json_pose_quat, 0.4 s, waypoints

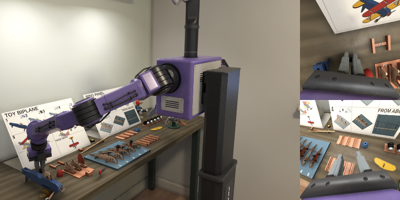R 436 -252 152, 65 29 -70, 42 -91 1, 41. L 565 463 30, 19 -8 -98, -37 -93 0, 13. Base. Camera -497 1136 628, 55 -81 -22, -83 -56 1
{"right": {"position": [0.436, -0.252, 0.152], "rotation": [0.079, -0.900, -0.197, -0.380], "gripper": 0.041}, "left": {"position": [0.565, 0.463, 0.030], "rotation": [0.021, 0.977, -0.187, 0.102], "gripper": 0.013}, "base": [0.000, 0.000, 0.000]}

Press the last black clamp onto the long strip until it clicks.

{"right": {"position": [0.436, -0.252, 0.153]}, "left": {"position": [0.565, 0.464, 0.042], "rotation": [0.020, 0.977, -0.187, 0.102], "gripper": 0.000}}
